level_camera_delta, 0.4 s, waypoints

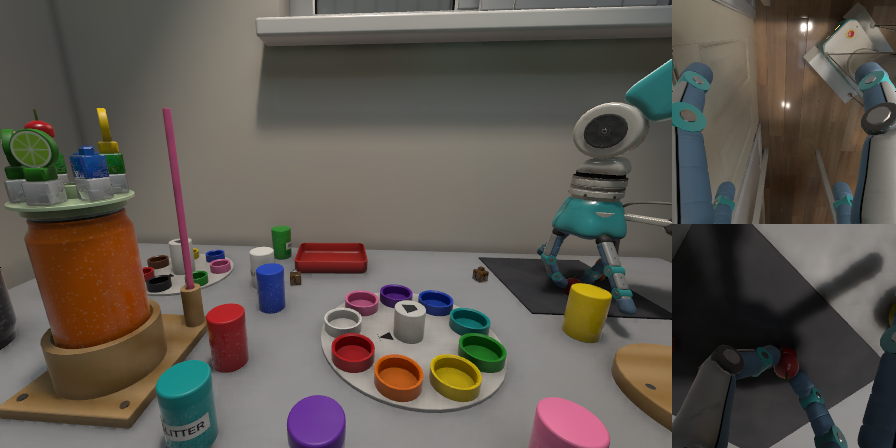R 357 207 417, 0 100 1, -99 0 11, 15, tips 0 -13 123, 96 0 109, 0 15 123, -93 0 111. L -406 -106 -40, 0 100 0, 74 0 67, 126, tips 0 73 123, 73 0 123, 0 -73 123, -73 0 123. Base. Head -42 16. Camera 235, 0 28 96, 100 0 0

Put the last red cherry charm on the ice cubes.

R500490499500500500485t500510495i491500507m500486493r507500506 L500500500 B500500500 E503500
